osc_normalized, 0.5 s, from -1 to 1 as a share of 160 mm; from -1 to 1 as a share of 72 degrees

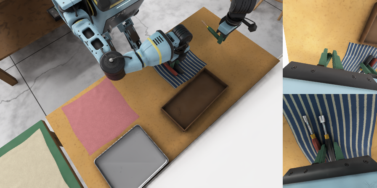R 481 26 16, 0 -1 -100, 5 100 -1, 26. L 566 251 100, -1 1 -100, -1 -100 -1, 17. Base. Camera 783 -406 796, -33 22 -92, 63 77 -4

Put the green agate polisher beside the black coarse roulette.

[-0.032, -0.112, 0.247, 0.000, 0.000, 0.000, 0.52, 0.000, 0.000, 0.000, 0.000, 0.000, 0.000, 0.83, 0.000, 0.000, 0.000]
